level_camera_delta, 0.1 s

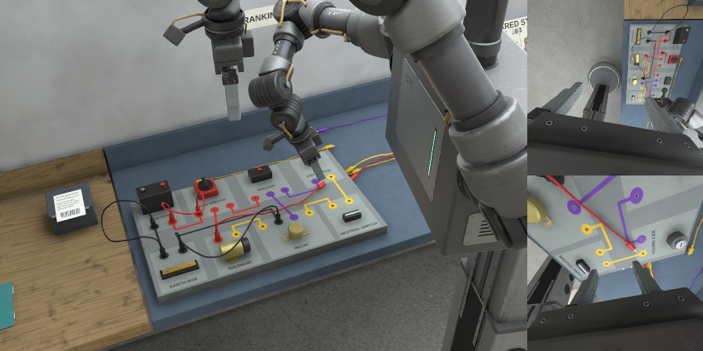R 88 994 1252, 35 93 9, -26 0 97, 60. L -86 545 904, 0 100 0, -12 0 99, 110. Base. Camera 1135, -3 63 78, 100 5 0

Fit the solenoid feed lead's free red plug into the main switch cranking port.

R505504500500500500500 L499501500 B500500500
